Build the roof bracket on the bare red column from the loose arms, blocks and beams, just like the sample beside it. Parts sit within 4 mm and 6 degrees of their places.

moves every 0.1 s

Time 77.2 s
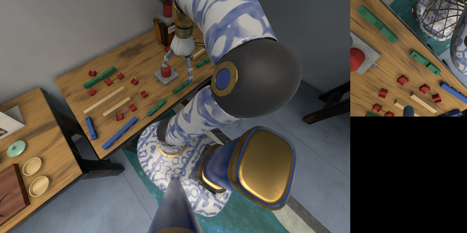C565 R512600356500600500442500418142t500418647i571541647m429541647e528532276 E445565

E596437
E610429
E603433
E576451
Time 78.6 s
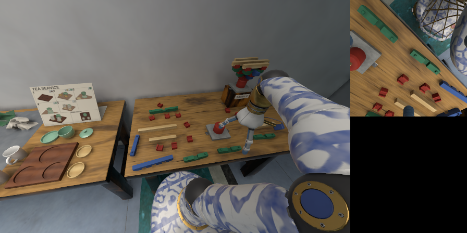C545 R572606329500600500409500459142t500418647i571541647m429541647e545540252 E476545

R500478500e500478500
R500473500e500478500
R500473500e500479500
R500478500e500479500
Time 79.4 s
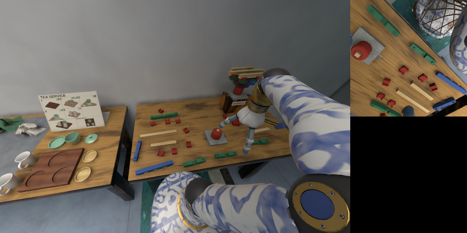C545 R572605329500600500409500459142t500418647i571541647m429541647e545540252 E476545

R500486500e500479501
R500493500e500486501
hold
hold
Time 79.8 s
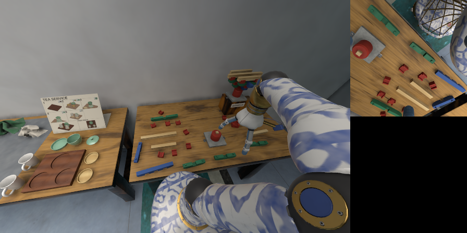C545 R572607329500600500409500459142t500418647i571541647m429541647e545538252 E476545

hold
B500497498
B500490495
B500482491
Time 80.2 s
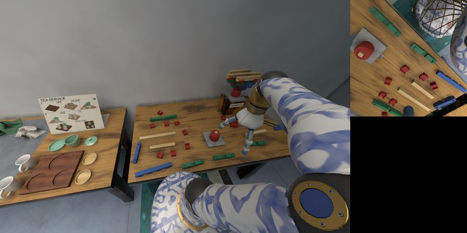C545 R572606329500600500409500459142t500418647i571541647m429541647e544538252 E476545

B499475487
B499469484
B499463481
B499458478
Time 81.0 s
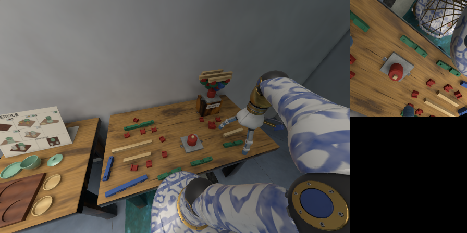C545 R572606329500600500409500459142t500418647i571541647m429541647e545538252 E476545

B499448474
B498450475
B498453476
B499457478
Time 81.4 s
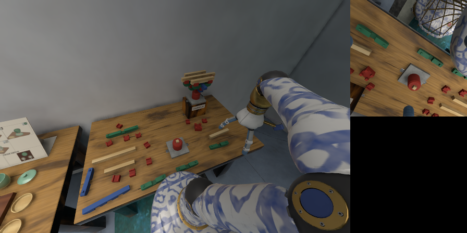C545 R572606329500600500409500459142t500418647i571541647m429541647e545538252 E476545

B499462480
B499468483
B499474487
B500482491
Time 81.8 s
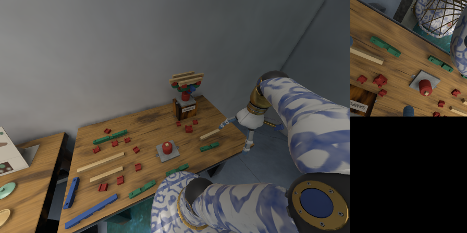C545 R572607329500600500409500459142t500418647i571541647m429541647e544538252 E476545

B500490494
hold
hold
hold
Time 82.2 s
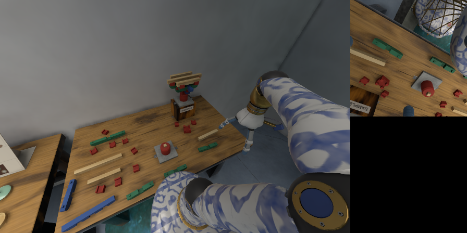C545 R572606329500600500409500459142t500418647i571541647m429541647e545538252 E476545

hold
hold
hold
R494496508t500504500i496498500m504498500
R488494518t500510500i492495500m508495500
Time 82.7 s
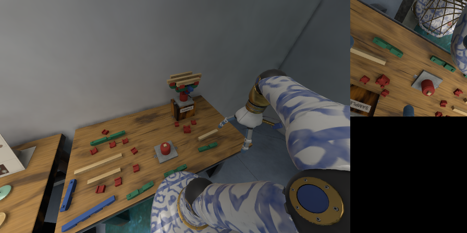C545 R571605331500600500409500459142t500421647i568539647m432539647e545538253 E476545

R479506531500499500500t500512500i490494500m510494500
R473522540500498500500t500510500i491495500m509495500
R470532544500497500500t500507500i491495500m509495500
R470535544501497500500t500505500i491495500m509495500
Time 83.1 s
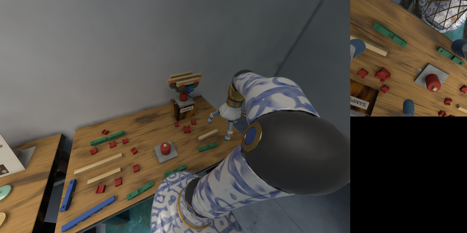C545 R559615347500600499410499456114t500434647i556532647m444532647e537534270 E476545

R470536543501497500500t500505500i491495500m509495500
R470537543501497500500t500506500i497498500m503498500
R471537544501497500500t500507500i497498500m503498500
R472537544502497500500t500498500i498499500m502499500
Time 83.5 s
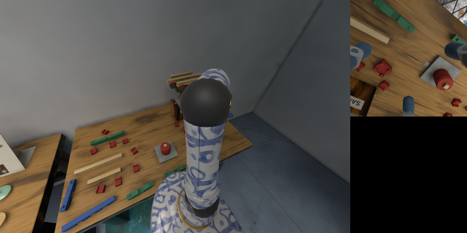C545 R548628363500600499412499453101t500441647i550529647m450529647e517536295 E476545

R471538544502497500500t500501500i492495500m508495500
R471538543t500502500i499499500m501499500
R473539543501498500500t500502500i499500500m501500500
R475541544501497500500t500504500i502502500m498502500
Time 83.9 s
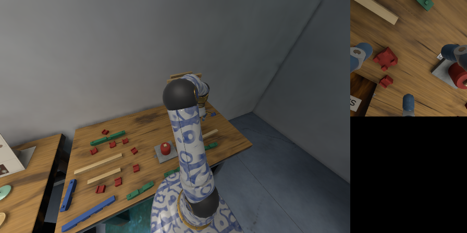C545 R535647384501600498414500449095t500442647i547527647m453527647e506547316 E476545

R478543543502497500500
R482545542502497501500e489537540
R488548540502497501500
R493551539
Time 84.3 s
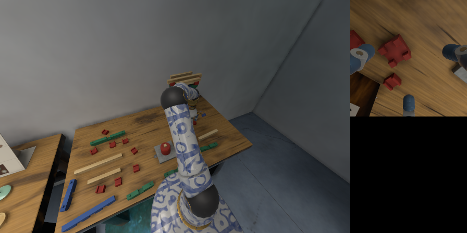C545 R528664399500600499416500446094t500445647i547528647m453528647e501563334 E476545

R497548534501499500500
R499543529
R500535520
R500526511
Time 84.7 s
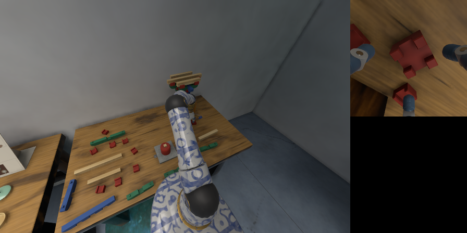C545 R527684412500600499416500445095t500445647i548528647m453528647e503579346 E476545

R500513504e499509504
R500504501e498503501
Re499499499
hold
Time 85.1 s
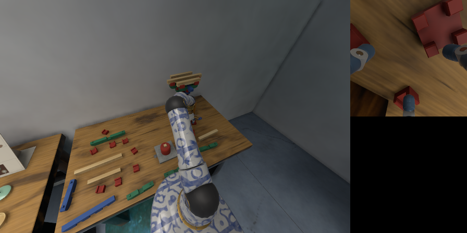C545 R527686412500600500416500445095t500445647i548528647m453528647e503582347 E476545

hold
hold
R502490496500503500500
R503482491500507500500
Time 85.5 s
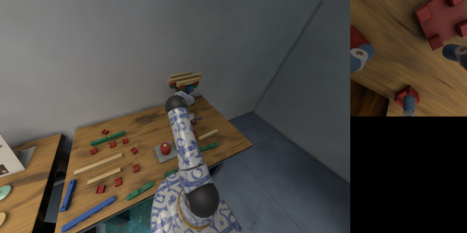C545 R528683411500600500415500448095t500445647i548528647m453528647e503580346 E476545

R506484481501518500500
R509492472500528500500e491483487
R511501468500532500500e490488489
R510508469500531500500e491493492
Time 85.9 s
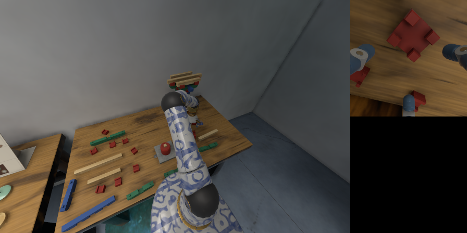C545 R531681400500600501401500485095t500445647i547528647m453528647e500573341 E476545

R507512478499522500500
R505514488499512500500
R502510495
hold
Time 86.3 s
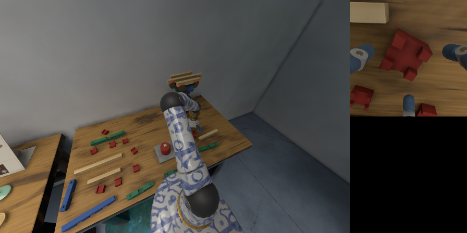C545 R533686395500600500400500501095t500445647i547528647m453528647e499573341 E476545

hold
hold
R501515500500499500500t500502500i499499500m501499500
R502528500t500508500i494496500m506496500
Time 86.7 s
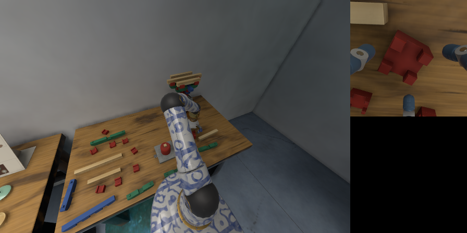C545 R533690395500600500400500500093t500446647i547527647m453528647e500574342 E476545

R502527500500499500500t500511500i491494500m509494500
R500518500t500510500i490494500m510494500
R500510499t500511500i490494500m510494500
Rt500503499i496498499m504498499
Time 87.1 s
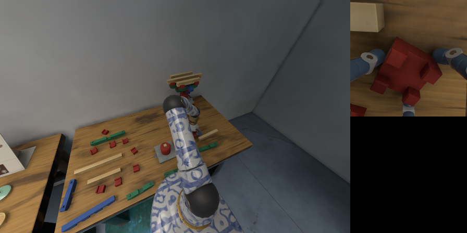C545 R534697395500600500400500499067t500459647i536521647m464521647e501579345 E476545

Rt500508498i491495498m509495498
Rt500507498i491495497m509495497
Rt500507499i491495498m509495498
Ri491496498m509496498
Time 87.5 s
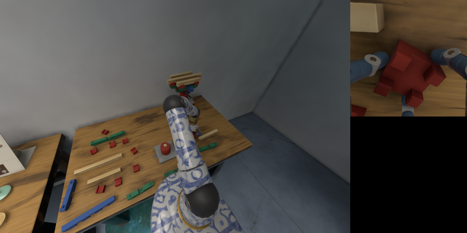C545 R533697395500600500400500499061t500464646i535518646m465518646e501579345 E476545

Ri490497499
Ri490498498m510498498
R500497500
R500486500e495494495
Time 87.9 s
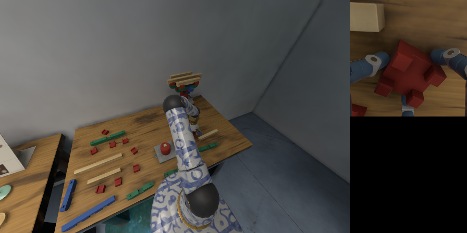C545 R533696395500600500400500499060t500464646i535519646m465518646e501579345 E476545

R497472499i490498498m510499498
R486461491500497500500
R473456481500493500500i490499498
R462459473499490500500t500502500
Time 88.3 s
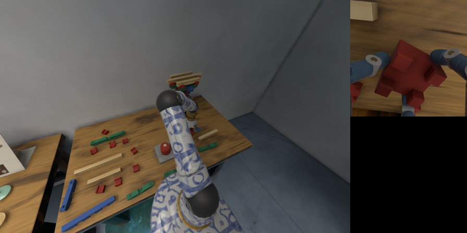C545 R526679390500600501400500493061t500465646i535519646m465519646e497568336 E476545

R455466468499488501500e480466458
R452471466499487501500t500501500m510499499e481470457
R449474464499486501500e485472455
R448479464499486500500
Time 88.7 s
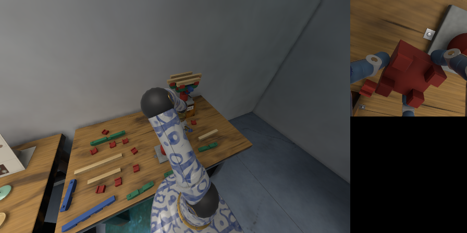C545 R508669377499600501403499476061t500465646i535519646m465519646e489554317 E476545

R448483464498487500500m511499498
R452489466498489501500
R457495469499491501500
R471506480499494500500i490499498m510499498e491499486
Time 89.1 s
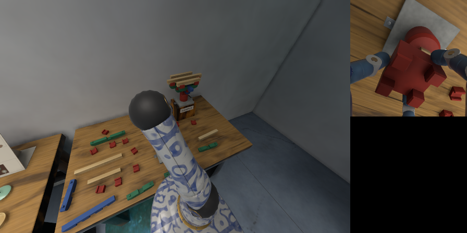C545 R488664363498600500408499461061t500465646i535519646m465520647e487547302 E476545

R484513489499497500500e489505498
R494511497t500500499
hold
hold
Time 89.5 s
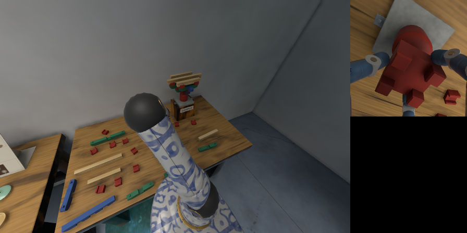C545 R484668360499600499409498459061t500464645i535520646m465520647e484549302 E476545

Rt500503499i492496498m508495498
R500500499t500503500
R499504496501500498500
R498508494502501497500m509497498
R499507495502501497500m509498498
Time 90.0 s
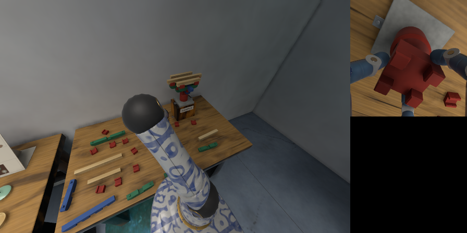C545 R484669359500600500409500459061t500465646i535518646m465518646e483549301 E476545

hold
hold
hold
R499501500500500499500
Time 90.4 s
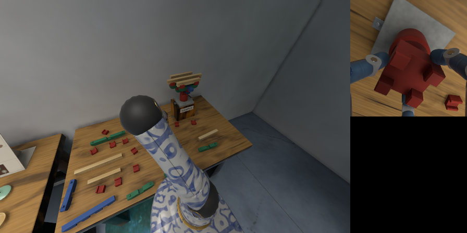C545 R484670358502600501409503459060t500465646i535518646m465519646e482549301 E476545

R499502500501500499500
R499504500501500499500i491498499
R499506499
R500508500
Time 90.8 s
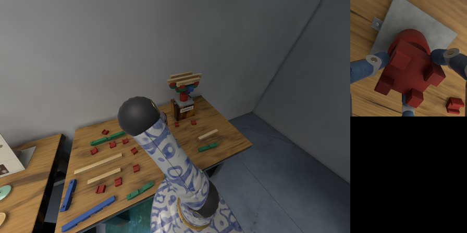C545 R483672358504600502409504460061t500465646i535519646m465519646e481550301 E476545

R501508500
R500507500
R500505500
R500503500m509498498
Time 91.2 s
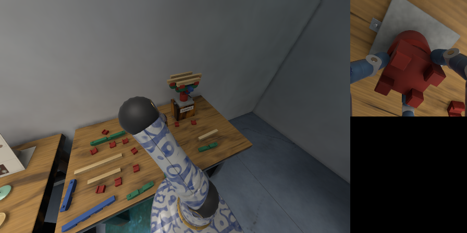C545 R484675358504600502409504460060t500465646i535519646m465519646e480552303 E476545

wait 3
R500499500t500501499i495499499m505499499
Rt500499500i499500500m501500500
R500499500i501501500m499500500
R500499500t500498500i501501500m499501500
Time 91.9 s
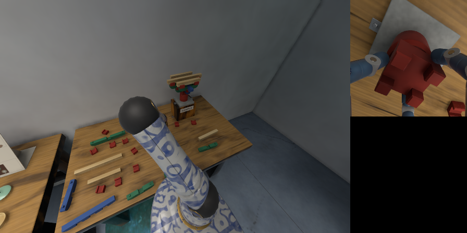C545 R484675358503600502409504460063t500464646i536519647m464519646e480552303 E476545

R500498500t500498500i502501500m498501500
R500496500t500497500i502502500m498502500
R500486500t500490501i507505500m493505500
R499474499t500489501
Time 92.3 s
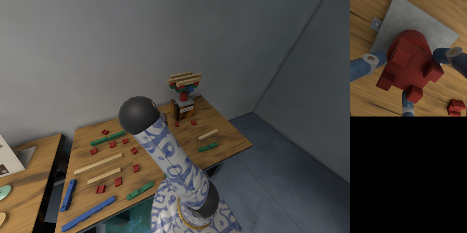C545 R484674358503600502409504460068t500461646i538521647m462521646e481550301 E476545

R497462494i504503500m496503500e512484473
R492456486
R482469470500499499500
R473488455500498498500
